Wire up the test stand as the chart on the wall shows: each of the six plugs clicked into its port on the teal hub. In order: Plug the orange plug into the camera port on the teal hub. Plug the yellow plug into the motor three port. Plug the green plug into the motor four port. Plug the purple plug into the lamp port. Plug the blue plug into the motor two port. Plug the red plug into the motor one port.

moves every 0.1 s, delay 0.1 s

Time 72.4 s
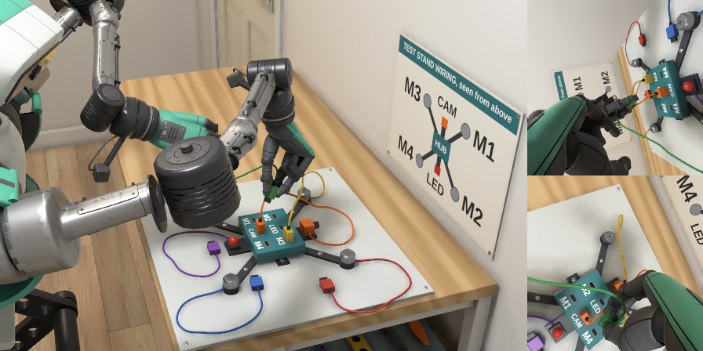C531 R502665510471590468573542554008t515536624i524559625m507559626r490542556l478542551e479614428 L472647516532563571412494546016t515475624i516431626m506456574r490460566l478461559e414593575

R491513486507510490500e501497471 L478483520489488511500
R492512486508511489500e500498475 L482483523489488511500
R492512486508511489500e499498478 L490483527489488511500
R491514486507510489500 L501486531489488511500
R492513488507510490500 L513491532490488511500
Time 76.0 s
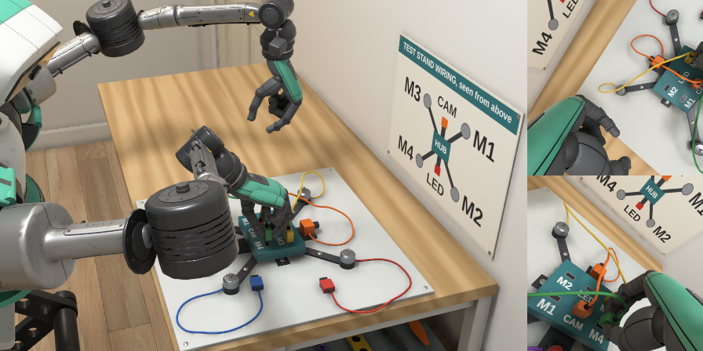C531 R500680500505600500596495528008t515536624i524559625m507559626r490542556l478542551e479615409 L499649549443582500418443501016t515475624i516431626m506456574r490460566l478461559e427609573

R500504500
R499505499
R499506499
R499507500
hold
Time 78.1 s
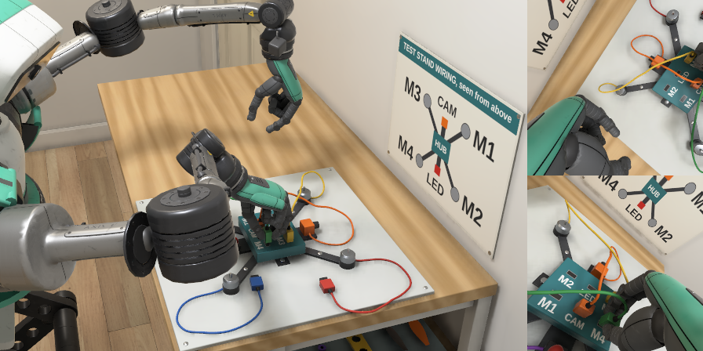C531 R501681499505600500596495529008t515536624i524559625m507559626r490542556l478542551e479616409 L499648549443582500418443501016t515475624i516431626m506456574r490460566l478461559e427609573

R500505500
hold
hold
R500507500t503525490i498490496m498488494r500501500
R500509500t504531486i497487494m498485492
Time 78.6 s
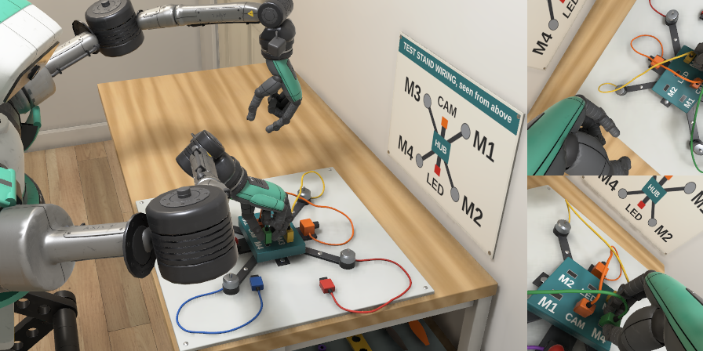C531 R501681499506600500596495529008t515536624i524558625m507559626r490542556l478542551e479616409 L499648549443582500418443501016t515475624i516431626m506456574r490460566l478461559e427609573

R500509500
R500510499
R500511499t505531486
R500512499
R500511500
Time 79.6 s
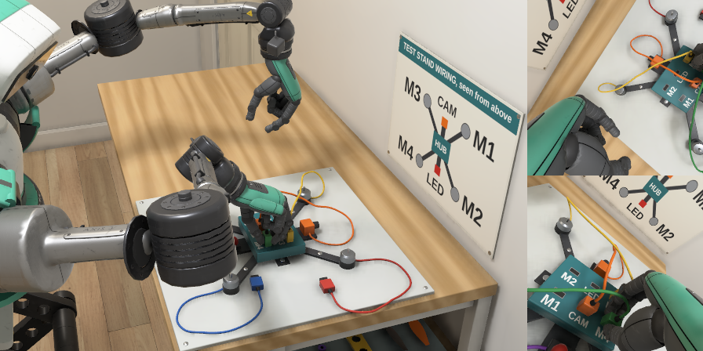C531 R501683499506600500596494529007t515537624i523559625m505559625r490543556l478542551e479616409 L498648549443582500418443501016t515475624i516431626m506456574r490460566l478461559e427609573

R500499500
R500497500
hold
hold
hold
hold
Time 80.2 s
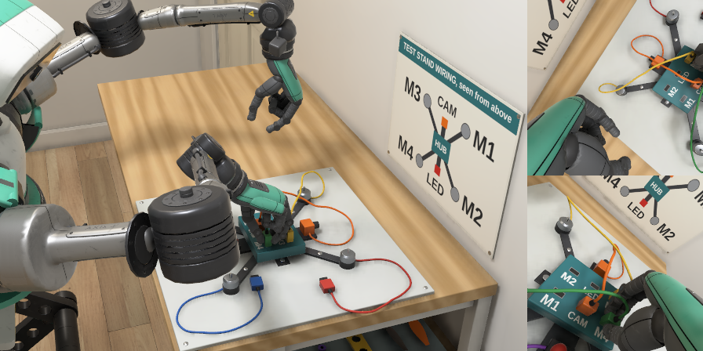C531 R501682499505600500596495529007t515537624i523559625m505559625r490543556l478542551e479616409 L499648549443582500418443501016t515475624i516431626m506456574r490460566l478461559e427609573

R501497500
R501496500
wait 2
R500497500t501516494i499493497m500492496
Rt499500500i500499500m500499500
Rt500499500i500501500m500501500
R500497500t500499500i500502500m500502500
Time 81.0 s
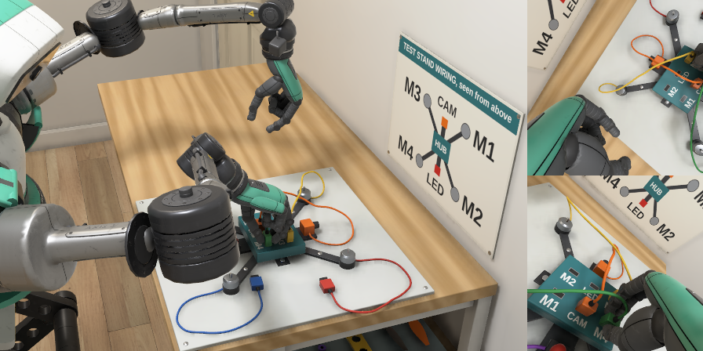C531 R501682500505600500596495529011t515534625i523560625m506559626r490543556l478542551e479616409 L499648549443582500418443501016t515475624i516431626m506456574r490460566l478461559e427609573

R500496500t500499500i500503500m500502500
R500493499t500499499i500503500m500503500
R500484498t500492499i500507500m500507500r500500503l500499503
R500474495t501491499m500506500r500499504
R498468488496500500500t500494500i500503500r500497505l501498506e494483490
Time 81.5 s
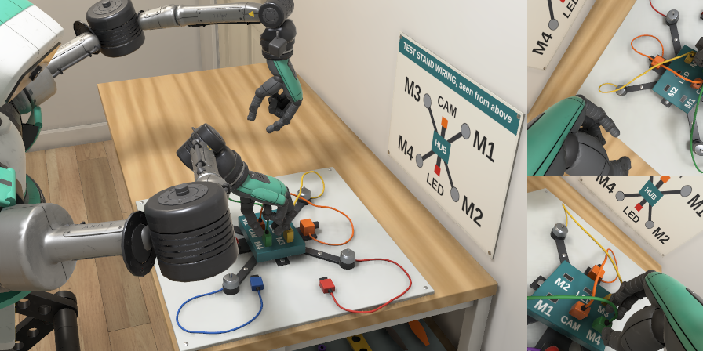C531 R501675499505600500596495529024t515527624i523567625m506566626r490542558l478541553e478613407 L499649549443582500418443501016t515475624i516431626m506456574r490460566l478461559e427609573

R493466482492500499500m501501500r500498505l500499504e492479492 Le500500500
R476471486489500498500t500501501r500500504l500500503e493476504
R461479495487500498500t500501500r500501503l500500502
R458483508486500497500r500500502
R462488516487501498500r500500502
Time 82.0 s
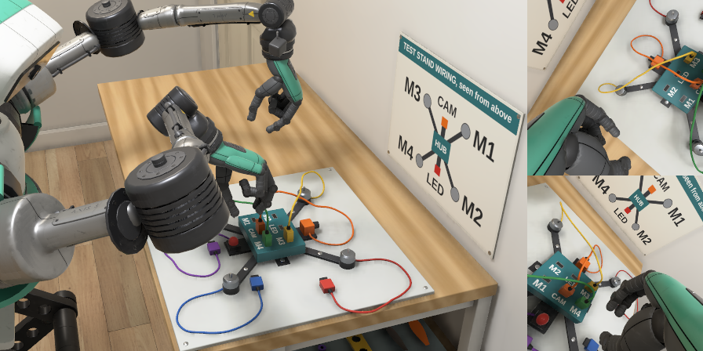C531 R487660494509598480595497530026t515526624i523567625m507567626r490541564l478540558e475601413 L499648549443582500418443501016t515475624i516431626m506456574r490460566l478461559e427609573

R471492515489501498500l501500501
R480496509491500499500r500500501
R489498504495500500500
Rl500499501
hold
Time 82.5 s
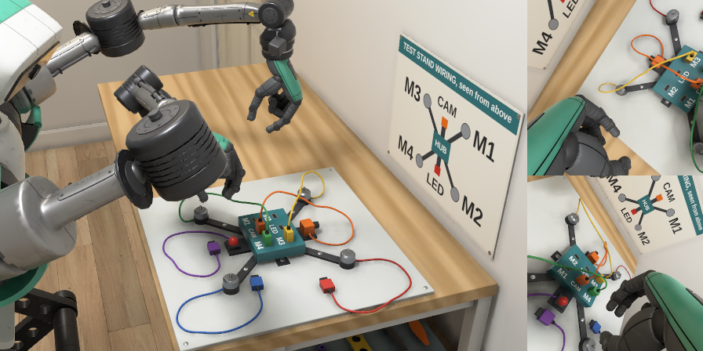C531 R478658498510594467596500530026t515526624i523567625m507567626r490541566l479540559e474598425 L499648549443582500418443501016t515475624i516431626m506456574r490460566l478461559e427609573

hold
hold
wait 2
R500501500
hold
hold
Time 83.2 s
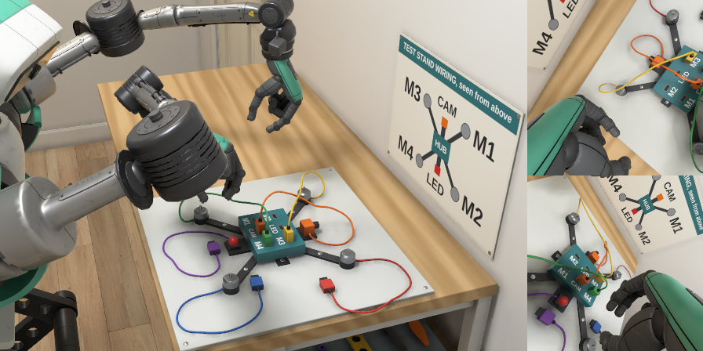C531 R478658498510594467596500530026t515526624i523567625m507567626r490541566l479539560e474598426 L499648549443582500418443501016t515475624i516431626m506456574r490460566l478461559e427609573

hold
Lt500502500i500498500m500500501
Lt500509501i501489501m499499511
Lt500522502i502478501m498489532
Lt500531499i505471499m498461546
Lt500528497i504476497m498439537
Li506485497m502456519
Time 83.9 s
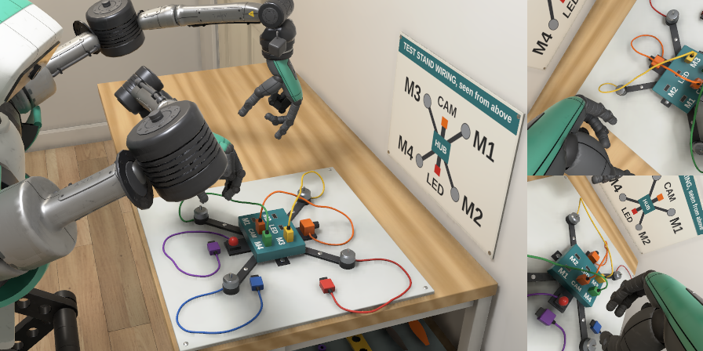C531 R478658498510594467596500530026t515526624i523567625m507567626r490541566l479539560e474598426 L499648549443582500418443501078t515504625i520401626m504422623r490460566l478461559e427609573

Lm503473502
Lm502490499
hold
hold
Rt500498501i500504502m500498498
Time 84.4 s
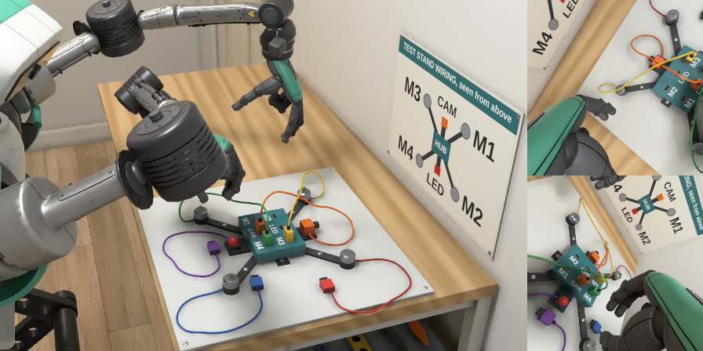C531 R478658498510594467596500530026t515526624i523567625m507567626r490541566l479539560e474598426 L499648549443582500418443501096t515512623i524395624m506394625r490460566l478461559e427609573

Rt500487502i499516503m499487489
Rt500474501i496529501m499477470
Rt500467498i494532497m499481463
Rt500474497i494523496m501491464
Ri495511497m501497481
Rm501498492
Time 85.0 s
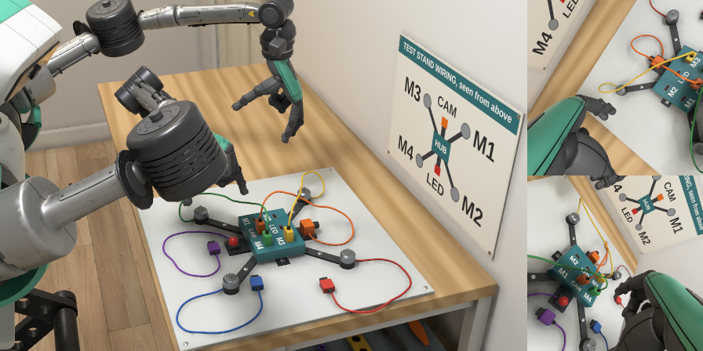C531 R478658498510594467596500530069t515491624i517604624m506544581r490541566l479539560e474598426 L499648549443582500418443501096t515512623i524395624m506394625r490460566l478461559e427609573

Rm500500495
hold
hold
hold
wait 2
R496511502t500504501i500496501 L503501489t500491501i500509501m500505500
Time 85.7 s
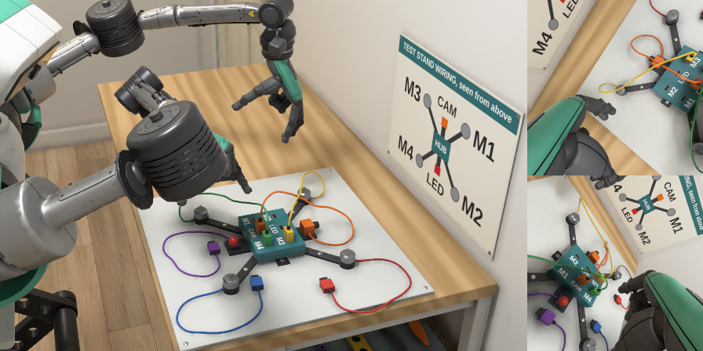C531 R478658498510594467596500530071t515488623i515605624m506544574r490541566l479539560e474598426 L499648549443582500418443501096t515512623i524395624m506394625r490460566l478461559e427609573

R492523505t500509501i500490501e501505512 L507504477t500485501i500514501m500511500
R490531510t500512501i500488501 L512507465t500484501i500515501m500513500e515499481
R492534514t500513501i500490500 L515508457t500487500i500513500m500513500e517499475
R498538513t500512500i500490500 L515507456t500487500i500512500m500513500e518499472
R503539509500499499500t500512500i500489500 L513507460t500486500i500512500m500512500e515503474
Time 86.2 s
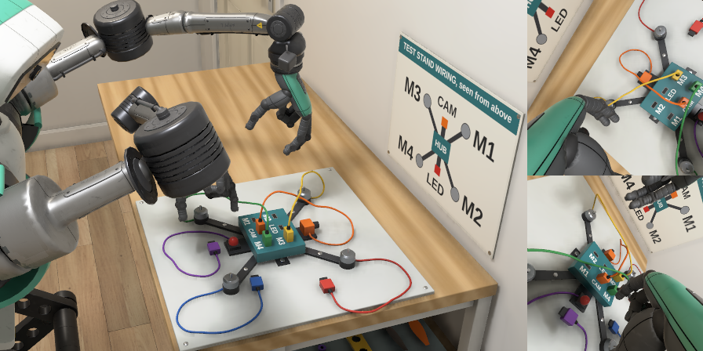C531 R474673503510594467596500529050t515502625i515591626m506544574r490541566l479539560e475604436 L504651532442582500418442501067t515493624i524414625m506409625r490460566l478461559e435609562

R503532504t500511500i500490500 L510506469t500487500i500512500m500512500e511502479
R501521502t500511500i500490500 L506504479t500490500i500511500m500512500e508501485
R500511501t500510500i500488500 L502502489t500498500i500505500m500511500
R499504500t500509500i500490500 Lt500498500i500503500m500505500
R499503498500500501500t500507500i500494500 Lt500501500m500501500
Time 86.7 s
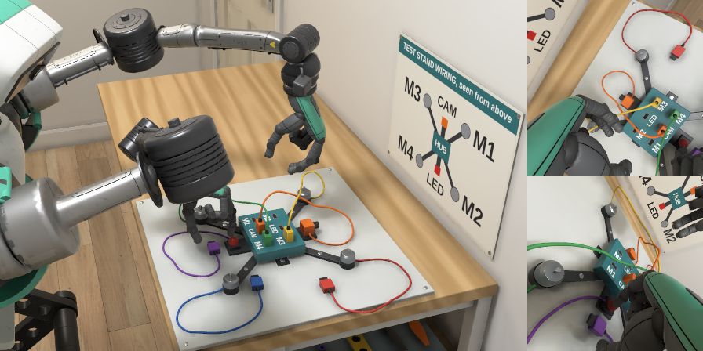C531 R476685505511594467595499530026t515519625i515575626m506543574r490541566l479539560e476609439 L508654520442582500418442501035t515479624i524429625m506428625r490460566l478461559e439610554

Rt500503500i500496500 Lt500496499i500504499m500501499r500500499
Rt501503499i501493499 L500499500t500499500i500501500m500502500r499500500
R499500499t500501500i500498500 Lt500496500i500502500m500502500r499500500
R499502499t500501500 Lt501489498i499505499m500505499r500500498l501500498
R499506499 Lt500498500i500501500m500501500r501500500l501500500
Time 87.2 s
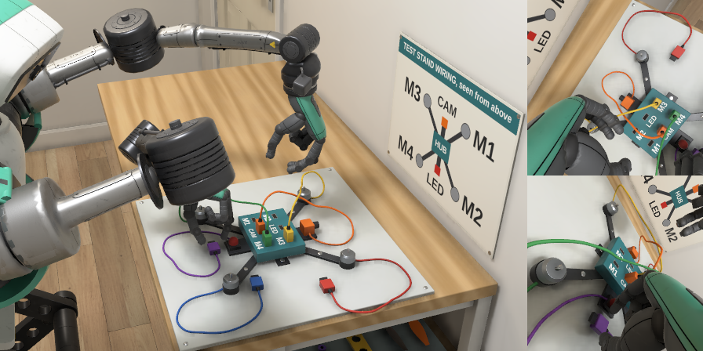C531 R476686504511594467595500530016t515525624i516567625m506543574r490541566l479539560e476609439 L508654520442582500418442501031t515477624i524431625m506430625r490460566l478461559e439610554

R499508499500500501500 Lt500502501i500497501m500499501
R499510499 Li501496501
R500511499i500501500
R501510500
R501508500i500505500 Lt500501500
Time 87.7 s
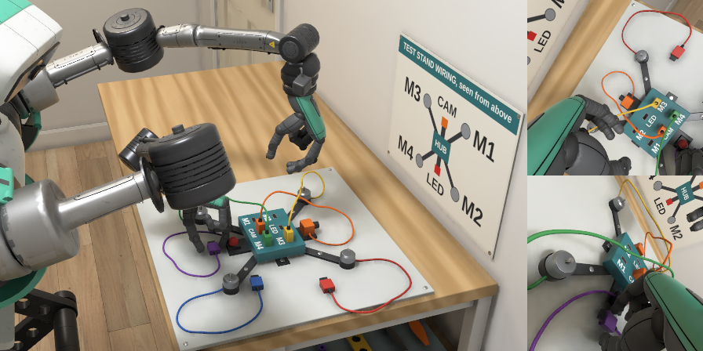C531 R475691504510594467595500530014t515525624i515564625m506543574r490541566l479539560e476612440 L508654520442582500418442501030t515476625i524430626m506430626r491460566l479461559e439610554

R502508500500500500500
Ri499507501
Rt503500500i499509501
R502507498i499510502
Rt503503501i499504502
R503504498t503504501i500500502
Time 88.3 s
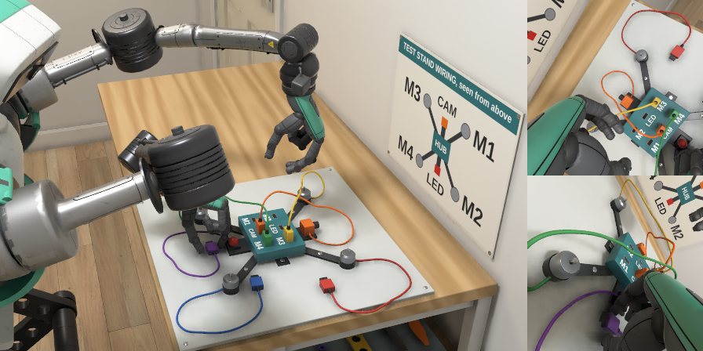C531 R474691504510594468595500530014t512525624i515564624m506543574r490541566l479539560e476612440 L508654520443582500418443501031t515476625i524430626m506430626r491460566l479461559e439610554

R503502498t503505500i500499501
R503502498t502507500i500496501
R501502498t502507500i500496500
Rt502504499i500498499
R500501498t502512496i502490496m500500498r500500498l500501498
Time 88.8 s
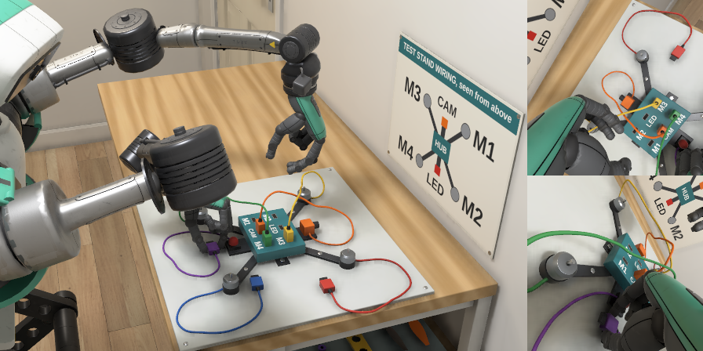C531 R475691504510594468595500530009t514529625i515561626m506543574r490541566l479539560e476612440 L508654520442582500418442501031t515476625i524430626m506430626r491460566l479461559e439610555

R500500499t503519494i503482493m500500497r500500497l501500497
R500496499t503522493i504480492m500500497l501501497
R500489500498497497500t502514496i502487495m500500497r500500497l501501497
R499483501496493494500t501508498i501492498m500500497r500500497
R498480501494490493500m500500497l500500498e493482505
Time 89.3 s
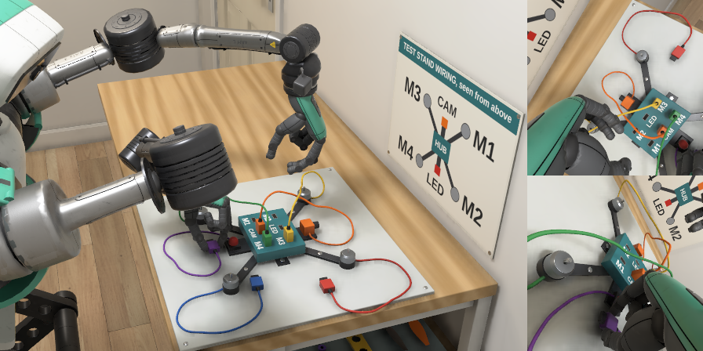C531 R475688504514593466594498533007t514530624i517561625m506544570r490541562l479540556e476609440 L508654520442582500418442501031t515476625i524430626m506430626r491460566l479461559e439610554

R498479500492488491500m500500497r500500497l500500498
R499479500491487490500i501491497m500500497l500500498
R500480500491486490500
R503481500492486490500m500500497r500501498l500501498
R507482500492487490500
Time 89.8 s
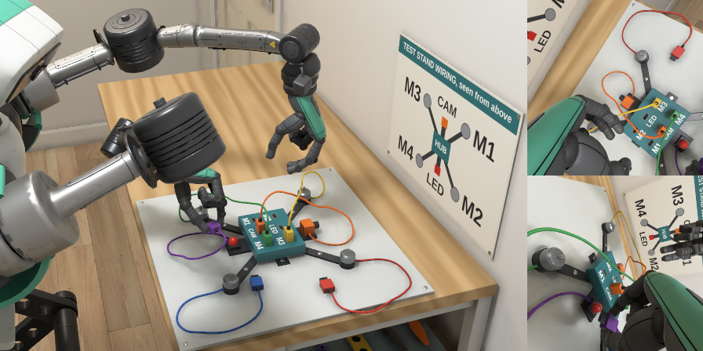C531 R476676504538583459582489556008t514530624i516561625m506544566r490541559l479540553e471599442 L508654520442582500418442501031t515476625i524430626m506430626r491460566l479461559e439610555

R511484502491487490500
R513487503491486490500m500501498r500501498l500501499
R515490503492486490500
R517491503492486490500
R517492503492486490500t501510497i501490497r499501499e501497492
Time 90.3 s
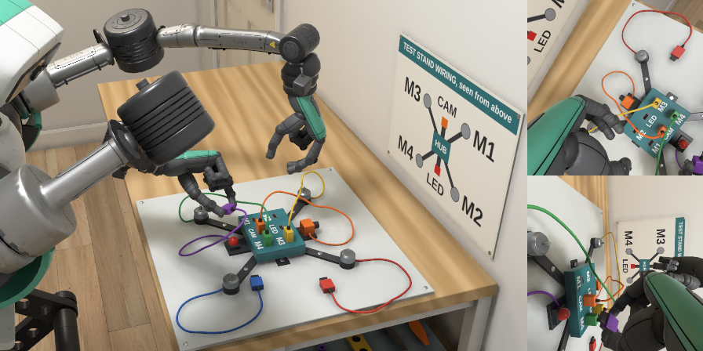C531 R484668505563566460563486577009t514530624i516561625m506545563r490542556l478542551e468593440 L508654520442582500418442501031t515476625i524430626m506430626r491460566l479461559e439610555

R516493504492486490500e508507488
R516493503492486490500t501512497i502488496e511513485
R517493503492486490500t501510498i502490497e510512483
R517492503492486490500t501512497i502488496e505504484
R516492502491487490500t501510498i501490497
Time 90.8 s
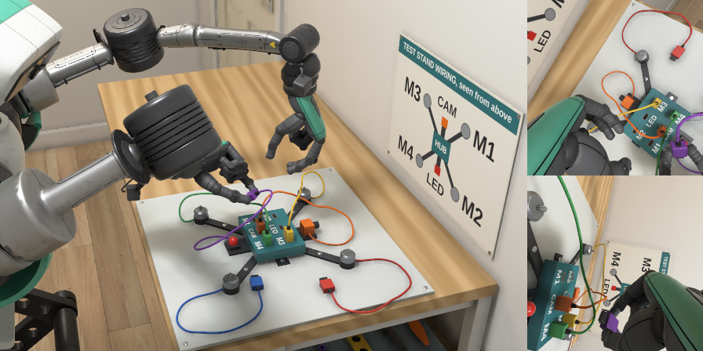C531 R493664507582549470540489591008t514530624i516561625m506545563r490543556l478542551e472597433 L508654520442582500418442501031t515476625i524430626m506430626r491460566l479461559e439610554

R515492502492487490500t501509497i501491497
R513493501493488491500 L500499500500501500500
R510495500494490493500 L503500499500507500500
R507496500495492495500t501509498 L505500497500512500500
R504498500498495497500 L503500497500509500500
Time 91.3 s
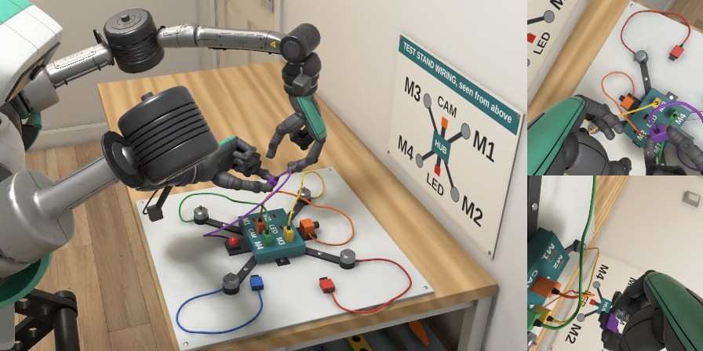C531 R502659509595529485516499599009t514529624i516561625m506545563r490543556l478542551e471593426 L509654520443582504418442506031t515476625i524430626m506430626r491460566l479461559e440611552

hold
R499500500500500500500
hold
L500499499t500496500i500503500m500503500
R500499500 L499499492t500495499m500502499
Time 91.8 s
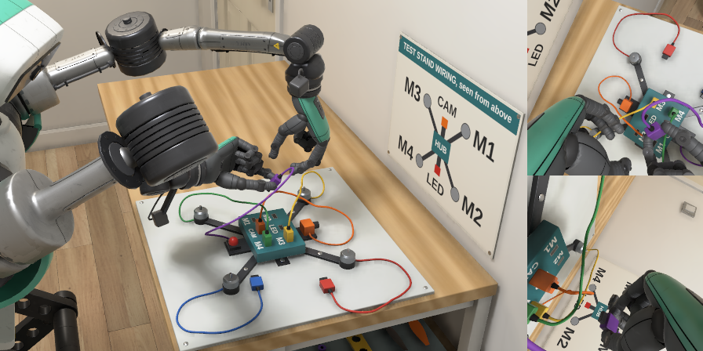C531 R502659509595527488513500599009t514529624i516560625m506545563r490543556l478542551e471593426 L509654520443582507419442511031t515476625i524430626m506430626r491460566l479461559e440611552

L498500485499500501500t501488497i499506498m500505498r499500498l500500499
L497500481t500497499i500502499m500502499r499500500l500500501
L496501480498500502500t500502501i500500501m500501501r500500501
L495502481i500498501
L495504484498500501500
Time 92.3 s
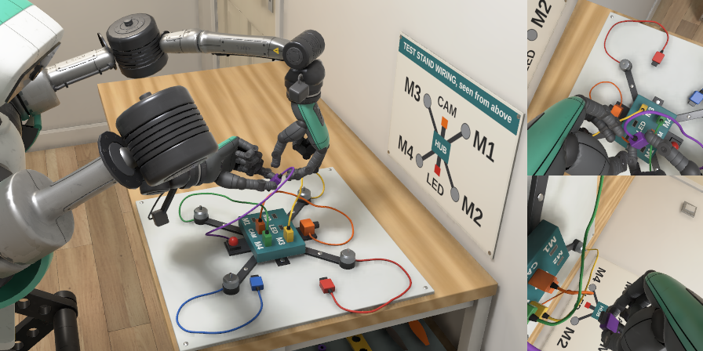C531 R502659509595527488513500599009t514529624i516560625m506545563r490543556l478542551e471593426 L508654512441581506420441512020t515469623i524435625m506434625r490460566l479461559e442611549

L495505491498500501500t500501500
L495506496
L497503499499500501500
hold
hold
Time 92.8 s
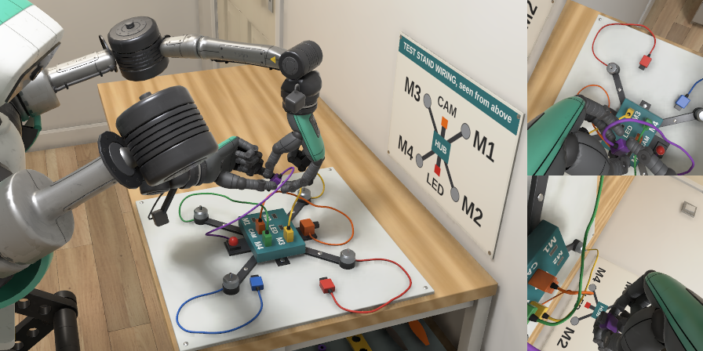C531 R502659509595527488513500599009t514529624i516560625m506545563r490543556l478542551e471593426 L506656507440580504421440513024t515473624i523434625m506434626r490460566l479461560e442612549

L499500500
hold
hold
Lt500497500i500502500m500503500
Lt500495500i500505500m500505500
Lm500505500
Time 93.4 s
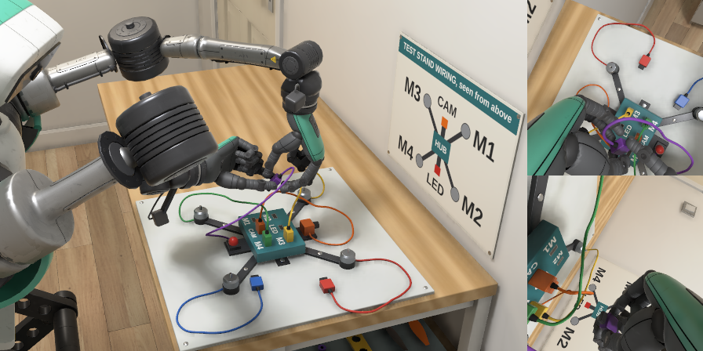C531 R502659509595527488513500599009t514529624i516560625m506545563r490543556l478542551e471593426 L506657507440580504421440513021t515471624i523435625m506435626r490460566l479461560e442612549

Lt500496500i500505500m500506500
Lt500496500i500505500m500506500
Rt500509498 Lt500496500i500505500m500506500
Lt499500500i500505500m500500499
Lt500496498i500502499m500503498r500500499l500500499
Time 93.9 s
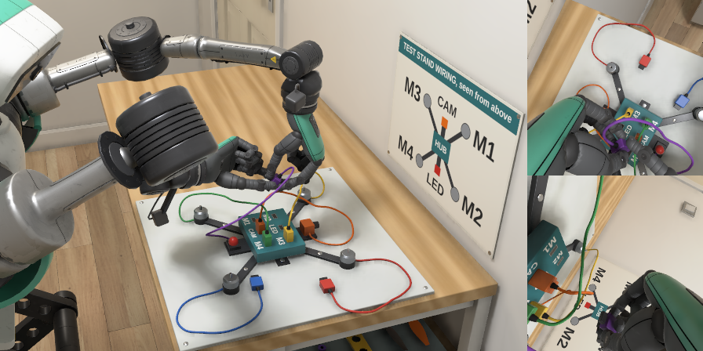C531 R502659509595527488513500599009t514529624i516560625m506545563r490543556l478542551e471593426 L506656507440580504421440513010t515467625i524441626m506442627r490460566l479461560e442612549

Lt501490497i499503498m500505497r500500497l500500497
Lt502486496i499505498m500508497
Li499505498r500500497l501500497
R500500500 Lt501488496i499506498r500500497l501499498
Lr500500497l501499498
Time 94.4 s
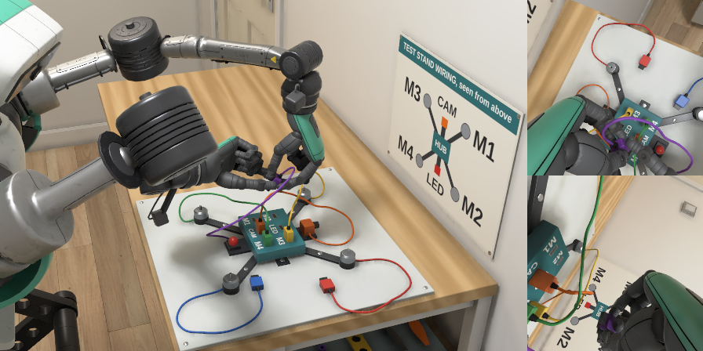C531 R502659509595527488513500599009t513529624i516560625m506545563r490543556l478542551e471593426 L506657507440580504421440513008t515465624i524442625m507442626r490460563l479461556e442612549

L500499500r500500497l500500498
hold
Lr500500497l500500498
hold
hold
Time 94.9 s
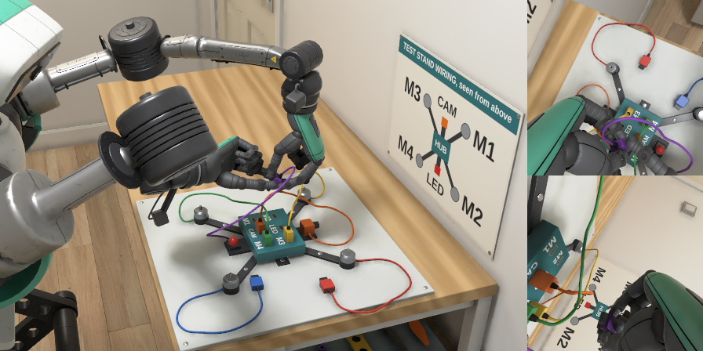C531 R502659509595527488513500599009t513529624i516560625m506545563r490543556l478542551e471593426 L506656508440580504421440513008t515465624i524442625m507442626r491460559l479460553e442612549

Lr499499498l500499498
hold
L499498500
Lr500498499l500499499
hold
Rt502512497i501490497
Rt503514496i502488496
Rt502512497i502490497 Lt502486496i499507498m499509496r500499500
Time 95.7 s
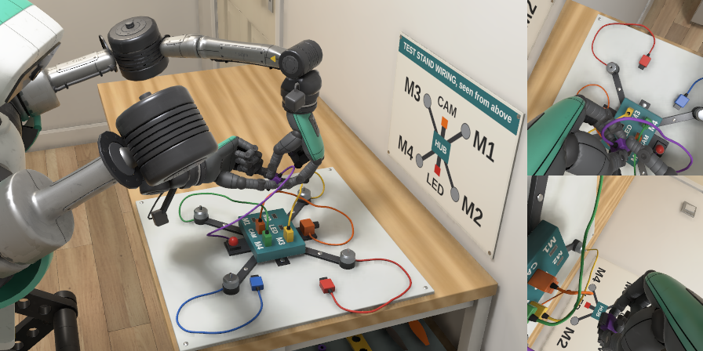C531 R502659509595527488513500599008t513529624i516560625m506545563r490543556l478542551e471593426 L506656508440580504421440513008t515465624i524442625m507442626r490458556l478458551e442612549

Rt501504499i501497499 Lt502482494i498509497m499511495
Rt500499500i500501500
R499500500t500498500 Lt503482493
Rt500498500i499502500
Rt500497500i500502500
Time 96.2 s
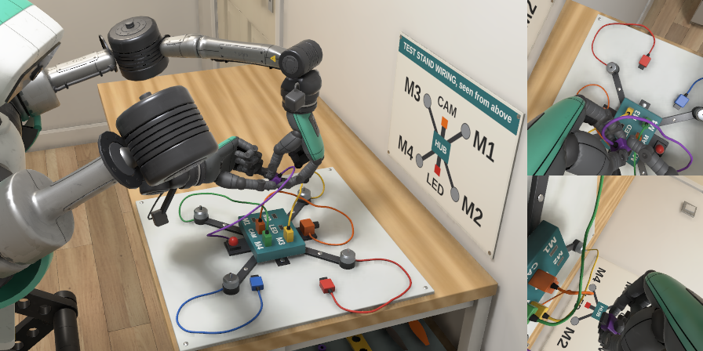C531 R502659509595527487513500599012t512527624i516562625m506545563r490543556l478542551e471593426 L505656508440580504421440513007t516465624i523441625m507442626r490457556l478458551e442612549

Rt500496500i500504500
R500499500i500504500m500500501r500500501l500500501 L500500500
Rt501499500i499504500m500499505r500499504l501498503
Rt502501500m500499506r501497505l501497504
Ri500502500m500500505r500498506l500499503
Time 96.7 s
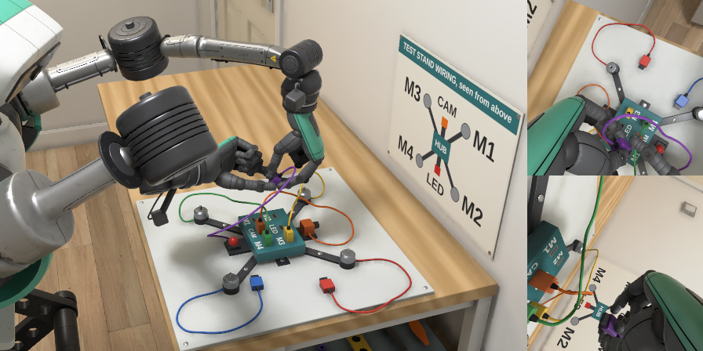C531 R502659509595527488513500599017t513524624i515568625m506544567r490541559l478540554e471593426 L506656508440580504421440513007t516465624i523441625m507442626r490457556l478458551e442612549

R496498500t502501500m500500503r500499503l500500502
R491497501m500500502r500500502l500500502
R482495503m500500502r500500502e496494508
R476491503m500500502l500500502e494493510 Lt501482493i499510496
R481484501502504502500m500500502r500500502e495492503
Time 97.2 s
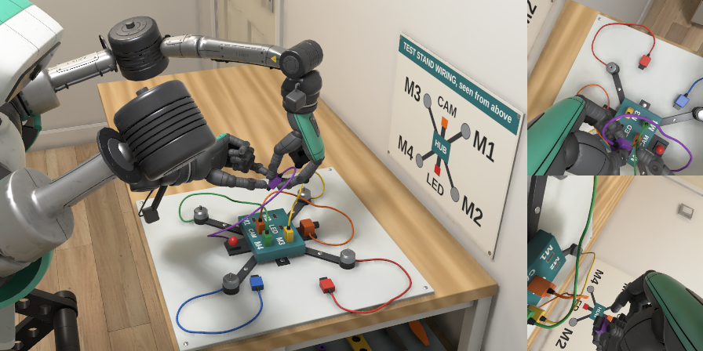C531 R497657510595527488513500599017t515525624i515569625m506544570r490540563l478540556e470592427 L506656508440580504421440513007t516465624i523441625m507442626r490457556l478458551e442612549

R492478497504508504500m500500502r500500502l501500502e496492495
R500476491506510506500m500500502r500500502e496492488
R502477485508512508500m500500502e497494484
R504480480508514509500m500500502l500500501e498496481
R505484477508514509500e499498480
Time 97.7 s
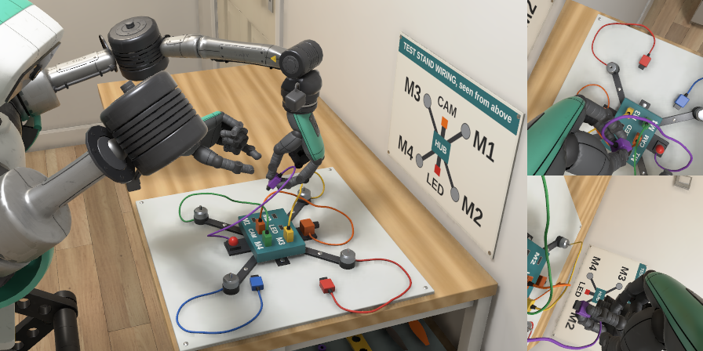C531 R494646505589539476530492595017t515525624i515569625m506544573r490540566l479540559e468588424 L506656508440580504421440513007t516465624i524442625m507442626r490457556l478458551e442612549

R506489474508514508500
R507492473508514508500
R507495473508515509500
R508496473508515509500
R508498473508514509500e498504478 L505499499501498496500
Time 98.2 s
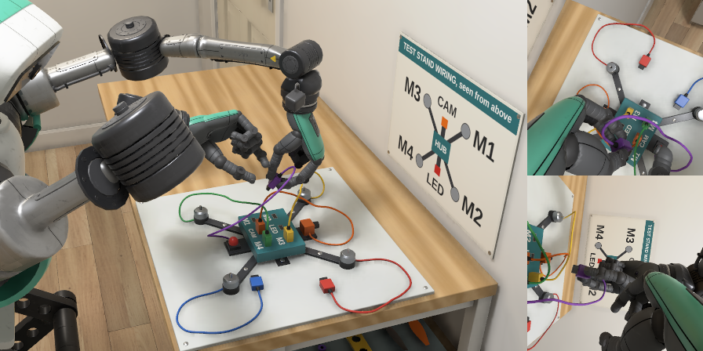C531 R497642488570560460558485580017t515525624i515569625m506544574r490540566l478540559e468590409 L506656508440580504421440513007t516465624i524442625m507442626r490457556l478458551e442612549

R508500472508514509500 L509500499502495492500
R508501473508514508500 L511504500502493489500
R508502473508514508500 L510509502502492487500
R508505473508514509500 L505514505503491486500
R508507473508514509500e497510479 L498517506503490486500
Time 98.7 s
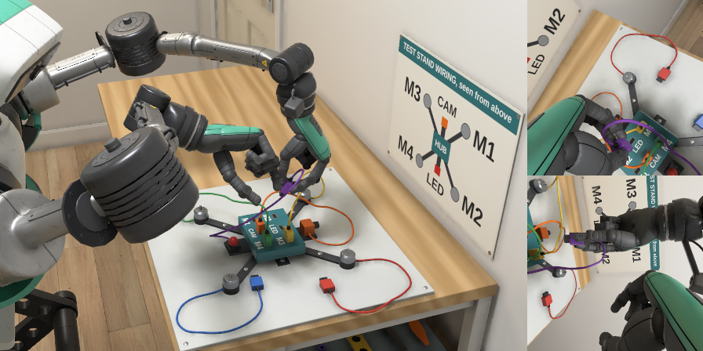C531 R500644473547576456579485559017t515525624i515569625m506544574r490540566l478540559e467594396 L511660508457590501410457500007t516465624i524442625m507442626r490457556l478458551e439611555

R508509474508514508500e496509480 L494518505503491485500
R508510475508514508500e497511481 L492519505503491485500
R507514476508514509500e498513483 L492519504502491486500
R506517478508514509500 L492518503502491486500
R505519481507513508500 L493518502503491487500
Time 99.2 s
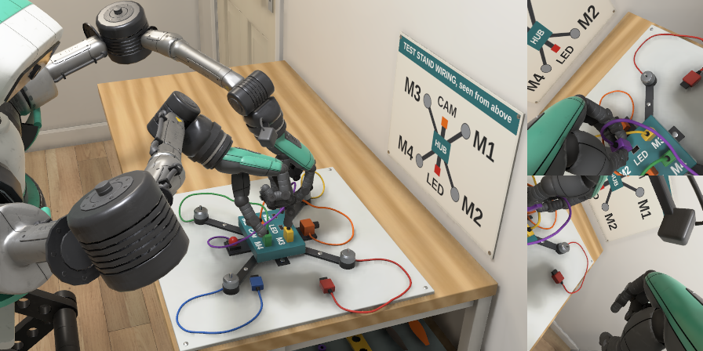C531 R503652460522589460594492534017t515525624i515569625m506544574r490540566l478540559e465601385 L509671511483599500403484481007t516465624i524442625m507442626r490457556l478458551e432610566

R503518485507512508500 L494515501503492488500
R502515489506511507500 L496511501502493489500
R502511493504508505500 L497508500501495492500
R501506497502504502500 L498504500500497496500
R500502499
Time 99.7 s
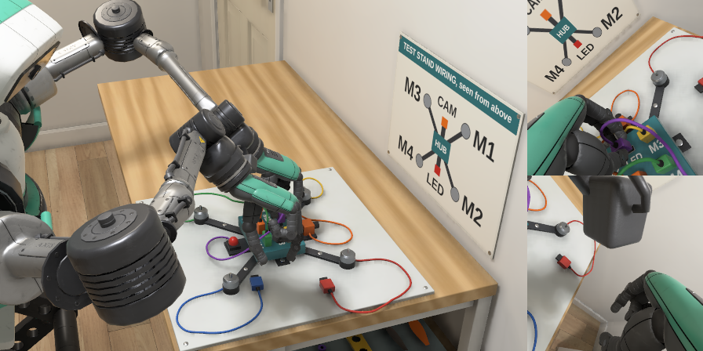C531 R504659454506594466598500518017t515525624i515569625m506544574r490540566l478540559e465606382 L507677511501600502405501470007t516465624i524442625m507442626r490457556l478458551e431610568

hold
R500499500500500500500
R500499500 L500500500501500500500
L500502501
L501503501501500500500
L501503502501500500500
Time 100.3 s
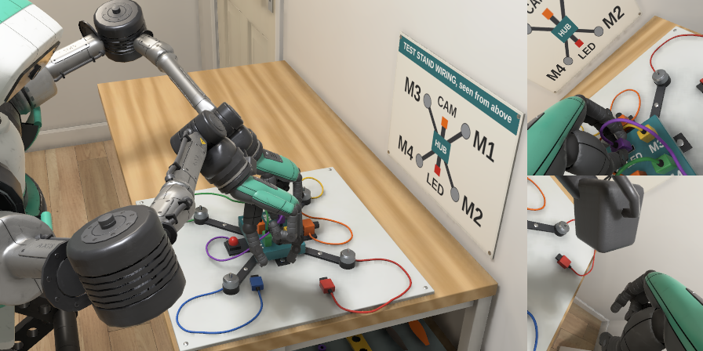C531 R504659454506594467598500517017t515525624i515569625m506544574r490540566l478540559e465606382 L508678512501600503405502469007t516465624i524442625m507442626r490457556l478458551e431610568

L501503502502500499500
L500504501
L500505500500500500500
L500504500
L500504500
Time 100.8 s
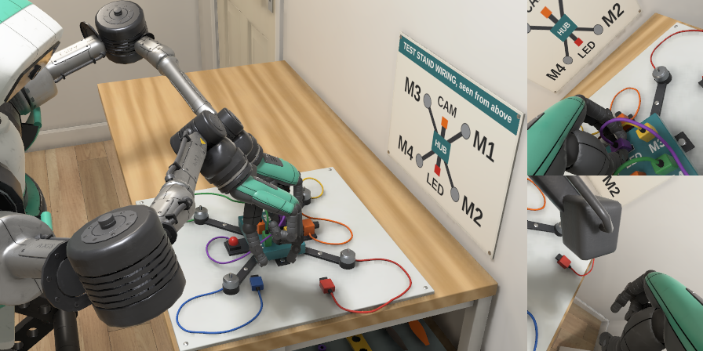C531 R504659454506594467598500517017t515525624i515569625m506544574r490540566l478540559e465606382 L508680512501600505405503469007t516465624i524442625m507442626r490457556l478458551e432611568

L500505500
L499506500
L499506501
hold
hold
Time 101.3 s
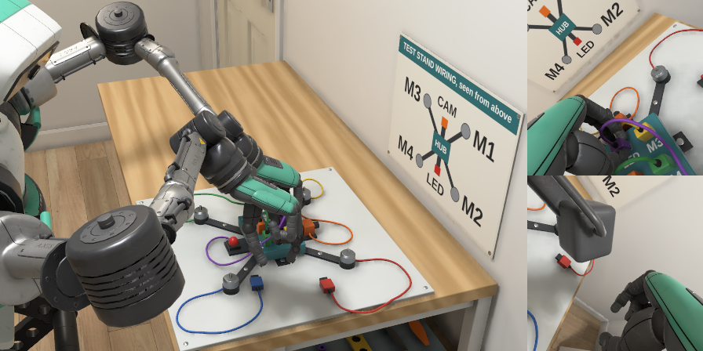C531 R504659454506594467598500517017t515525624i515569625m506544574r490540566l478540559e465606382 L508680512502600505405503469007t516465624i524442625m507443625r490457556l478458551e432611568

L500506501t502477491i497511496m499512494
L500508501t503471488i497514495m498515493
L499510501t503471487
L499511501
L499512501t503470487i497514494m500515492
